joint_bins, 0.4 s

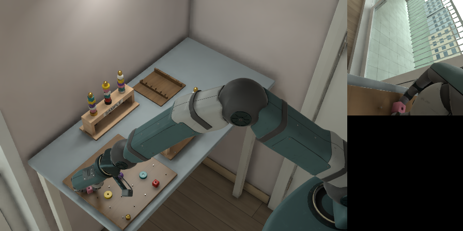R joints -39 47 92 1 -28, 573 413 24, 27 -15 -95, 48 88 0, 7, tips 15 31 125, 15 63 126, 6 44 74. Torso joints 581. Base. Camera -91 673 1090, 51 -44 -74, -64 -76 2

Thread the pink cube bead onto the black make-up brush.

128 128 128 128 128 0 128 131 127 128 124 127 128 128 127 128 128 128 128
